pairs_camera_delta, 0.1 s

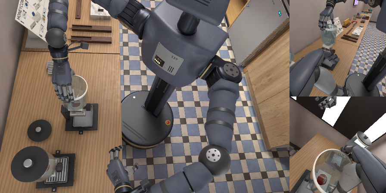R -318 -39 896, -4 46 88, 9 88 -46, 96, tips 15 -23 118, 22 115 120, 4 112 123, -12 108 121, -28 102 104. L -68 240 808, 27 -15 95, 72 69 -9, 76, tips 15 -1 124, 23 -92 125, 7 -92 126, -10 -40 65, -21 -39 59. Base. Camera 2020, 15 -39 -91

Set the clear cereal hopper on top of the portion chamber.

R: position x=-5 y=+5 z=-3 rotation rx=+1.2 ry=+0.7 rz=-0.1 thumb thumb_x=-3 thumb_y=+15 thumb_z=+4 index index_x=-2 index_y=-21 index_z=+7 middle middle_x=+1 middle_y=-9 middle_z=+2 ring ring_x=+1 ring_y=-6 ring_z=+1 little little_x=+0 little_y=+1 little_z=-1 | L: position x=+0 y=+0 z=+0 thumb thumb_x=+0 thumb_y=+0 thumb_z=+0 index index_x=+0 index_y=+0 index_z=+0 middle middle_x=+0 middle_y=+0 middle_z=+0 ring ring_x=+0 ring_y=+0 ring_z=+0 little little_x=+0 little_y=+0 little_z=+0 | base forward=+0 left=+0 turn_left=+0.0
